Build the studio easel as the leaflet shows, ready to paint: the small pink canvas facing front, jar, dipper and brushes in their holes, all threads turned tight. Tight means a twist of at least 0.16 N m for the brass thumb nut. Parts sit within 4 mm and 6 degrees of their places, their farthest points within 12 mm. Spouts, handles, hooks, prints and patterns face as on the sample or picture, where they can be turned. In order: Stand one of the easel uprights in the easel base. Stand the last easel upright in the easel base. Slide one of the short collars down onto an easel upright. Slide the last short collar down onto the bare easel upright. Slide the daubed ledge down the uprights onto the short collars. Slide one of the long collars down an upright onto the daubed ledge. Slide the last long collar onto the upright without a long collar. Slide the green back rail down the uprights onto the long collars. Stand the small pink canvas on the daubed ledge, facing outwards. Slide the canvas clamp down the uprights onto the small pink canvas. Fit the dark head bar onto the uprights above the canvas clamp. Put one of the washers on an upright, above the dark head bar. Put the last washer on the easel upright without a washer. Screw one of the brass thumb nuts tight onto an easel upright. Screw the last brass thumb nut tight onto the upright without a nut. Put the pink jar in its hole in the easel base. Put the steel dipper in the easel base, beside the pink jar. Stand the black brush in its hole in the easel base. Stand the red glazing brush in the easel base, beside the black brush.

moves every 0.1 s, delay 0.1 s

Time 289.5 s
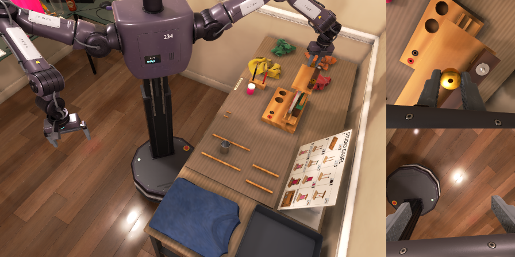C553 R393718392500600500404500471110e352620448 L667723519499600500600501497027e590620511

hold
hold
hold
hold
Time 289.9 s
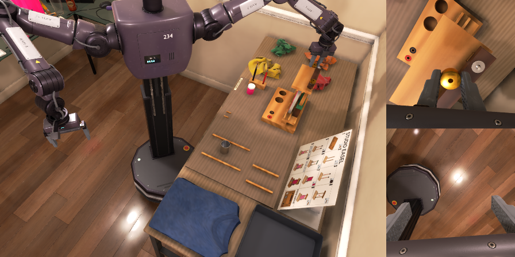C553 R393718392500600500404500471110e352620448 L668722518499600500600501500027e591622510

hold
L507497503
L515496506
L520498508
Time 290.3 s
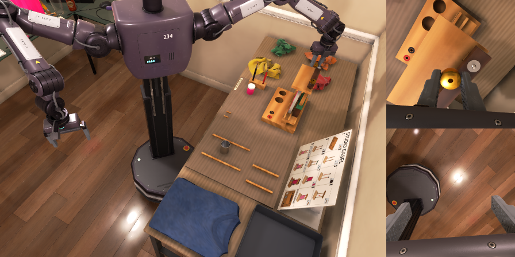C553 R393718392500600500404500471110e352620448 L671722518499600500600501500027e592623510

L521501507500500499500
L513503505
L503503503
L499500501
